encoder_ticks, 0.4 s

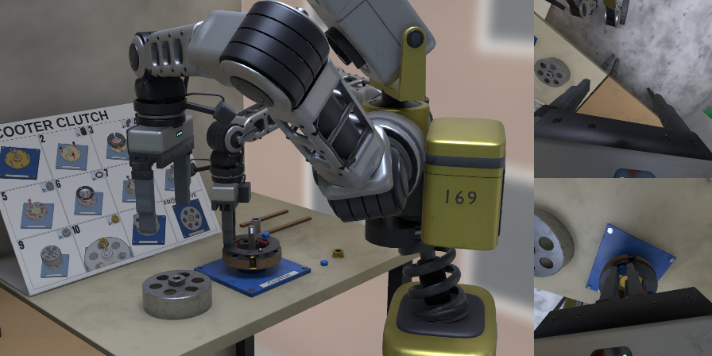R joints 94 56 -106 116 -94 77 52, 389 -224 79, 0 0 -100, 14 -99 0, 15. L joints -13 129 34 123 -50 82 -133, 318 248 297, 0 0 -100, 0 100 0, 110. Torso joints 432. Base. Camera -77 1138 618, 26 -92 -28, -96 -27 -1
3118,2680,837,3364,984,2929,2642,15,1899,3517,2435,3450,1485,2980,531,110,432,0,0,2048

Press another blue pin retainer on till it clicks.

3106,2677,831,3359,974,2918,2642,0,1896,3519,2436,3447,1485,2980,529,110,431,0,0,2048
